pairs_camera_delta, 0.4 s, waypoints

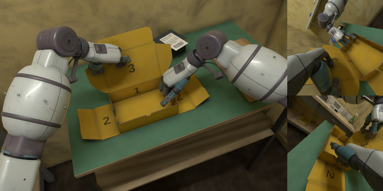R 124 -9 873, 8 52 85, -98 18 -1, 0, tips 84 118 98, 32 62 90, 7 63 95. L -122 -99 811, -4 27 96, -94 31 -13, 29, tips 24 -24 133, 24 -92 135, 8 -55 93. Base. Camera 710, -10 -63 -77

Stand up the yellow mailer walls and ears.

R: position x=+6 y=+11 z=+18 rotation rx=-1.1 ry=+2.4 rz=-1.1 thumb thumb_x=+0 thumb_y=+0 thumb_z=+0 index index_x=+1 index_y=+0 index_z=+1 middle middle_x=+0 middle_y=-1 middle_z=+3 | L: position x=-8 y=+20 z=-11 grip=-1 thumb thumb_x=+0 thumb_y=+0 thumb_z=+0 index index_x=+0 index_y=-1 index_z=+0 middle middle_x=+0 middle_y=+0 middle_z=+0 | base forward=+0 left=+0 turn_left=+0.0
